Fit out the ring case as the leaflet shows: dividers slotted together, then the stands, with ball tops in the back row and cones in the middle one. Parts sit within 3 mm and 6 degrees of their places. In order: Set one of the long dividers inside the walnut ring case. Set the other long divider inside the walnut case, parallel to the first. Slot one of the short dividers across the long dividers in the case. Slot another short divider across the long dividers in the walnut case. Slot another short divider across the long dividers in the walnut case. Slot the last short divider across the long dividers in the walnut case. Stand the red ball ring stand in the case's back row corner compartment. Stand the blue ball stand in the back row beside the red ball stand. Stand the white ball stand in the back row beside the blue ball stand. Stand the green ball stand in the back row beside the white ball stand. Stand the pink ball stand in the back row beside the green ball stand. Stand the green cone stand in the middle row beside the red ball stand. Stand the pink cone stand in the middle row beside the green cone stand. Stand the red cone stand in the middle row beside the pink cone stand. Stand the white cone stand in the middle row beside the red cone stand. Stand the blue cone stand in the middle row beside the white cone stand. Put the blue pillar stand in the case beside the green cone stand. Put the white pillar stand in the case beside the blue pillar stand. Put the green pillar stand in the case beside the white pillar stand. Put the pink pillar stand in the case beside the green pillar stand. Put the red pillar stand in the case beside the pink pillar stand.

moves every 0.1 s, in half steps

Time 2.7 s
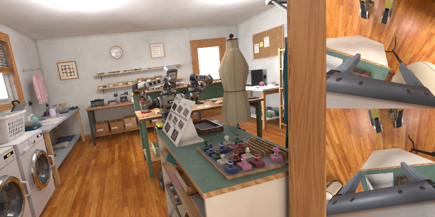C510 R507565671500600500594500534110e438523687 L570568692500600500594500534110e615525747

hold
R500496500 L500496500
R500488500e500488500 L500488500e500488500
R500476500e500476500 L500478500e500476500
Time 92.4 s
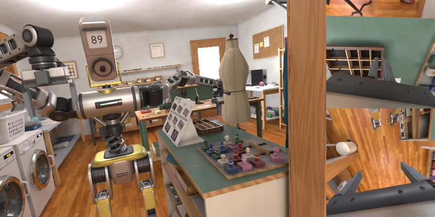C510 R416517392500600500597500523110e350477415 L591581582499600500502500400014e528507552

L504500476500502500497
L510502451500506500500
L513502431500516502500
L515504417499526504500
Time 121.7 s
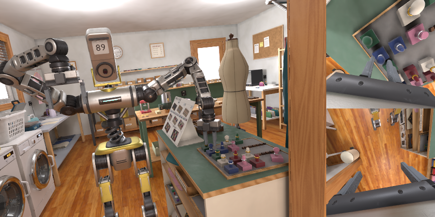C510 R406517433500600500597500523110e340477456 L551597487500600500583500444034e543490538

L500534500
L500520500
L500508500
hold
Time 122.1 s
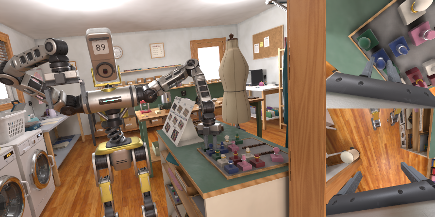C510 R406517433500600500597500523110e340477456 L551601487500600500582500443034e544494536

L500500500
hold
L500500500500500500466
hold
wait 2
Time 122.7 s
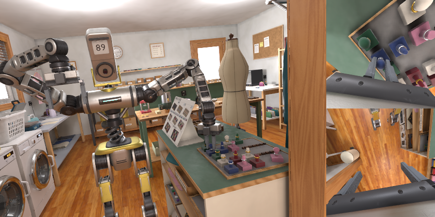C510 R406517433500600500597500523110e340478456 L551601487500600500582500443023e544494536

L500496500
L500478500
L500454500
L506426503
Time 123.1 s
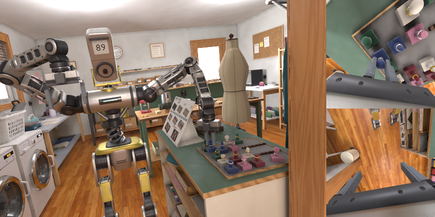C510 R406517433500600500597500523110e340477456 L551594487500600500582500443023e543490538

L517410505
L547422512
L576446520
L590474533
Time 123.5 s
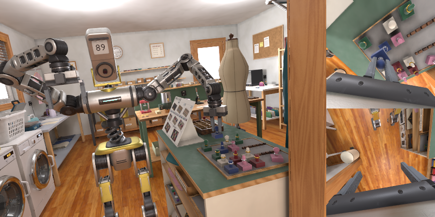C510 R406517433500600500597500523110e340478456 L563578490500600500582500443023e538484545

L587494548500498500500
L568500572
L544500592500498498500
L524498603
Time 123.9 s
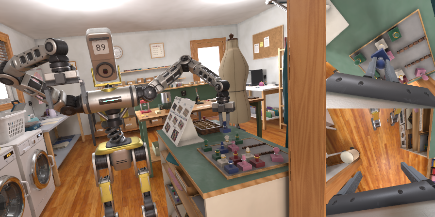C510 R406517433500600500597500523110e340478456 L576578507500600499583500444023e537486553

L510500605
L503500606502498500500
L499500607
L499500607e464492549
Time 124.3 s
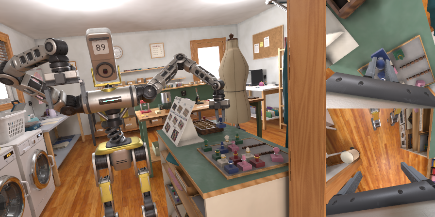C510 R406517433500600500597500523110e340478456 L577578531500600500583500444023e530481563

L499498609e464498549
L499498607502498500500e464498545
L499500607e467502543
L497500607500498500500
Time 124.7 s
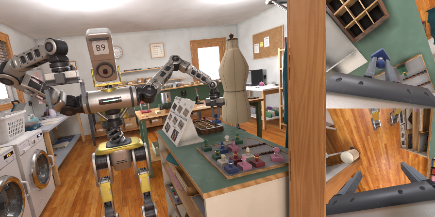C510 R406517433500600500597500523110e340478456 L577578555500600500584500445023e522482574

L497500607
L499500607
L499500607502498500500
L499500607e478522535
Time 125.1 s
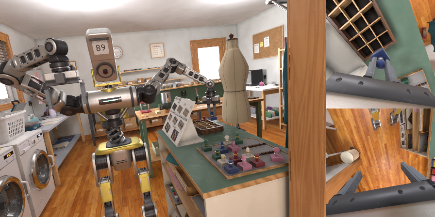C510 R406517433500600500597500523110e340478456 L577578579500600500584500446023e516485582

L499498607e478528537
L499500607500498498500
L497500607
L497502607502498500500
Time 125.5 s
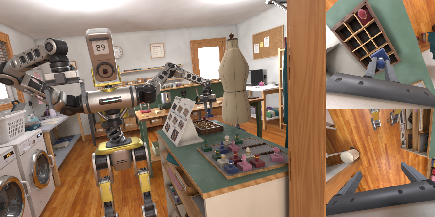C510 R406517433500600500597500523110e340478456 L576578603500600499585499447023e512492590

L500510603
L500532591
L500552575
L501554543
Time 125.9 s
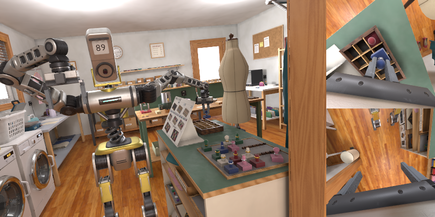C510 R406517433500600500597500523110e340478456 L576586622500600499585500447023e514504594

L502544512
L500526500
hold
L500500500
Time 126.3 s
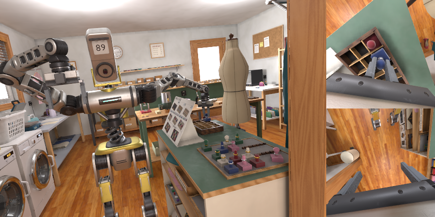C510 R406517433500600500597500523110e340478456 L576591622500600500585500447023e516508595

hold
hold
hold
L500504498500502500500
L500508500498504500500
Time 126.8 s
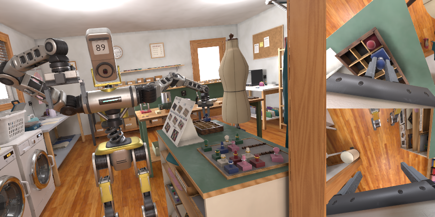C510 R406517433500600500597500523110e340478456 L576592622500600500584500446023e516508595

L500510500498504502500
L500510500
L500510500
L500510500
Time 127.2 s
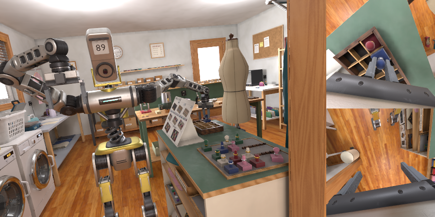C510 R406517433500600500597500523110e340478456 L576594622499600499584500445023e516511595

L500510500
L500510500
L500510500
L500510500
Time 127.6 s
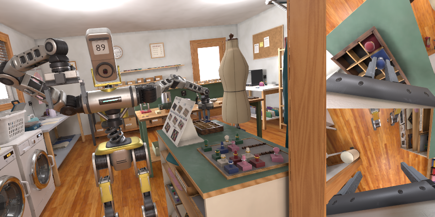C510 R406517433500600500597500523110e340478456 L576596622499600499584500445023e517512595

L500510500
L500510500
L500510500
L500510500
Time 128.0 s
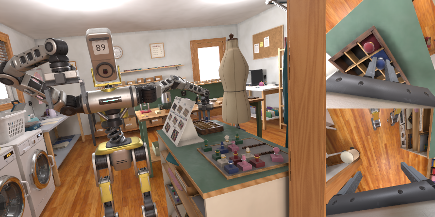C510 R406517433500600500597500523110e340478456 L576599622499600499584500445023e517513595

L500510500
L500508500
L500504500
hold
hold
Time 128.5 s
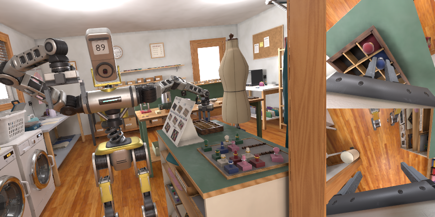C510 R406517433500600500597500523110e340478456 L576600622500600499584500445023e517514595

L500504500500500500511
hold
hold
hold
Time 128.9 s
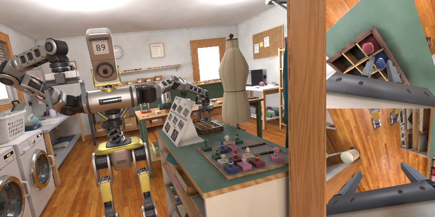C510 R406517433500600500597500523110e340478456 L576600622500600499584500445034e517515595

L500488500
L500468500
L500448488
L501432466500498500500e482446499
